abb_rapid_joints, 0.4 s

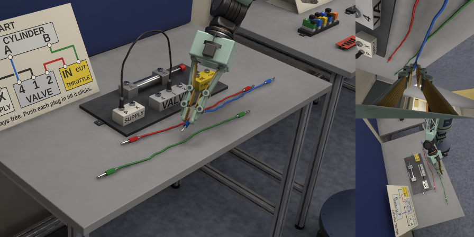R joints 37 47 107 91 33 36, 845 -380 89, 63 20 -75, -38 92 -7, 12. Torso joints 155. Camera 1991 543 977, -65 -55 -52, -68 73 8
MoveAbsJ [36.7,46.7,107.2,91.5,32.5,35.9], vmax, fine, tool0;
g_MoveTo 12.1;
Set_torso [155.1];

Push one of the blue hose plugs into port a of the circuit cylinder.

MoveAbsJ [29.9,43.2,102.3,59.0,22.7,63.0], vmax, fine, tool0;
g_MoveTo 0.0;
